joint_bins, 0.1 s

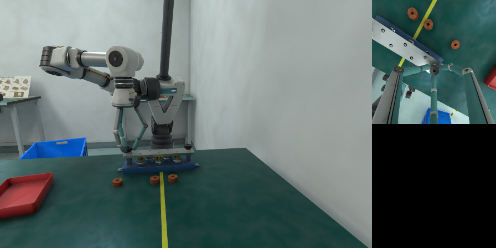R joints 148 56 -117 115 111 -87 153, 610 -285 86, 0 0 -100, -18 -98 0, 23, tips 0 -17 199, 14 12 200, -16 9 199. Torso joints 119. Base. Camera 1295 -349 329, -90 37 -24, 38 93 0

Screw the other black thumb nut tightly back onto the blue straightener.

126 128 131 128 127 127 83 37 128 127 128 129 129 128 127 129 128 128 128 128 128
